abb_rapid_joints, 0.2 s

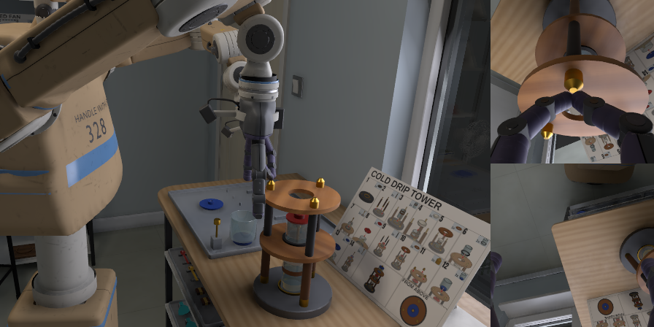R joints 125 22 -103 104 -83 31 80, 366 -184 410, 0 0 -100, 0 100 0, 126, tips 0 -74 146, 0 74 147. L joints 106 28 -102 109 -65 -6 53, 451 139 318, 34 -22 -91, 48 88 -3, 0, tips 0 6 146, 0 -6 147. Torso joints 663. Base. Camera 274 -857 687, 11 94 -33, 99 -10 5
T_ROB_R: MoveAbsJ [125.1,22.3,-102.8,103.8,-83.4,31.4,79.7], vmax, fine, tool0;
T_ROB_R: g_MoveTo 126.1;
T_ROB_R: Set_thumb [0.0,-74.4,146.1];
T_ROB_R: Set_index [0.0,73.7,146.7];
T_ROB_L: MoveAbsJ [106.0,28.3,-102.0,109.0,-65.3,-6.2,52.6], vmax, fine, tool0;
T_ROB_L: g_MoveTo 0.0;
T_ROB_L: Set_thumb [0.0,6.4,145.8];
T_ROB_L: Set_index [0.0,-5.8,146.6];
Set_torso [662.9];
Set_base [0.0,0.0,0.0];

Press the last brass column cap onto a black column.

T_ROB_R: Set_index [0.0,73.6,146.8];
T_ROB_L: MoveAbsJ [105.9,28.4,-102.0,108.8,-65.2,-6.2,52.4], vmax, fine, tool0;
T_ROB_L: g_MoveTo 0.1;
T_ROB_L: Set_thumb [0.0,4.6,144.4];
T_ROB_L: Set_index [0.0,-2.2,144.3];
